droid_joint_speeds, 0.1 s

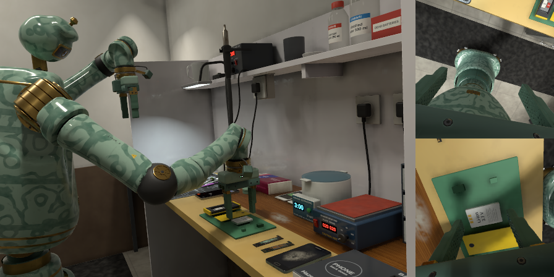R joints 51 33 -30 84 96 -135 -15, 551 -316 793, 0 1 -100, -100 6 0, 66. L joints 134 13 -89 109 -91 106 -118, 347 -6 1093, 0 0 -100, 0 -100 0, 110. Torso joints 251. Camera 49 -1081 1103, 47 88 -10, 87 -48 -8

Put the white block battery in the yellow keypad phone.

[-0.06, -0.03, 0.03, -0.05, -0.15, 0.12, -0.13, 0.40, 0.00, 0.00, 0.00, 0.00, 0.00, 0.00, 0.00, 0.00, 0.000]
